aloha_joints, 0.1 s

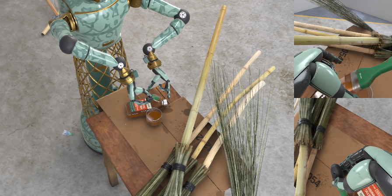R joints 113 13 50 94 82 37 4, 486 6 217, 38 76 -53, 24 -64 -73, 9, tips 13 27 105, 18 48 105, 4 50 105. L joints 70 44 74 123 9 72 -8, 426 88 143, 45 -62 -64, -65 -72 25, 61, tips 13 11 103, 13 -89 104, 5 -37 62. Torso joints 554. Camera 1532 -519 1589, -58 29 -76, 50 87 -5
[1.216, 0.762, 1.283, 2.139, 0.157, 1.261, -0.135, 0.76, 0.013, 0.011, 0.103, 0.013, -0.089, 0.104, 0.005, -0.037, 0.062, 1.970, 0.228, 0.870, 1.636, 1.433, 0.642, 0.063, 0.12, 0.013, 0.027, 0.105, 0.018, 0.048, 0.105, 0.004, 0.050, 0.105, 0.554]

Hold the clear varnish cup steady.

[1.178, 0.632, 1.272, 2.086, 0.128, 1.439, -0.094, 0.75, 0.013, 0.011, 0.104, 0.013, -0.089, 0.104, 0.005, -0.037, 0.062, 2.041, 0.179, 0.833, 1.716, 1.241, 0.691, 0.216, 0.00, 0.014, 0.041, 0.100, 0.017, 0.042, 0.103, 0.004, 0.044, 0.103, 0.554]
